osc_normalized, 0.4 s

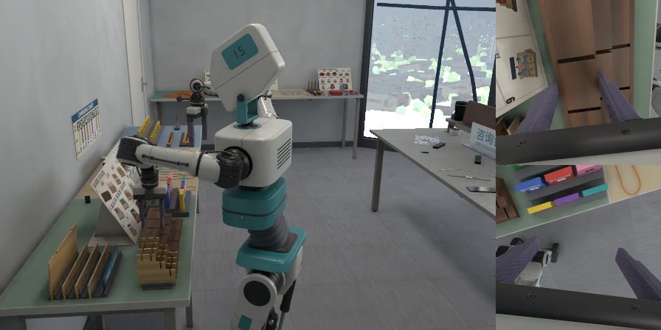R 451 -370 323, 0 0 -100, 0 -100 0, 128. L 460 48 79, 0 0 -100, -91 -42 0, 63. Base. Camera -471 1466 864, 33 -89 -31, -94 -34 0

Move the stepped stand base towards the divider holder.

[0.000, 0.000, 0.000, 0.000, 0.000, 0.000, -1.00, 0.006, -0.002, 0.015, 0.000, 0.000, 0.000, 0.15, 0.000, 0.000, 0.000]
